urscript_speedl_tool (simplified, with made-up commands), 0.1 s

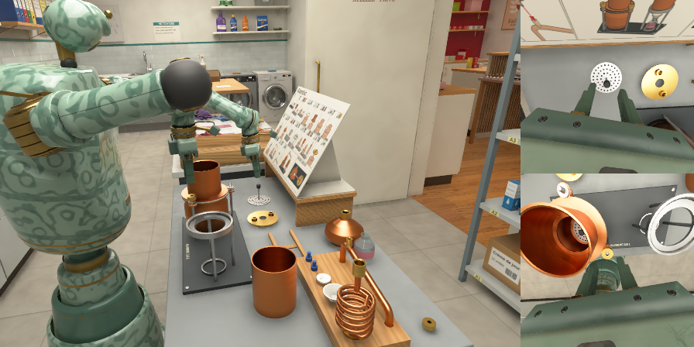R -215 355 894, 0 100 0, 36 1 -93, 34. L -23 462 1195, 15 99 -1, -5 0 -100, 40. Base. Camera 582, -1 36 93, 100 3 0

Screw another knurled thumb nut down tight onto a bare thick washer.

right: speedl(in_tool([0.005, 0.012, -0.103, 0.01, 0.01, -0.18]), a=5)
right: rq_move(176)
left: speedl(in_tool([0.000, 0.000, 0.000, 0.00, 0.00, 0.00]), a=5)
left: rq_move(162)
set_base([0.000, 0.000, 0.00])
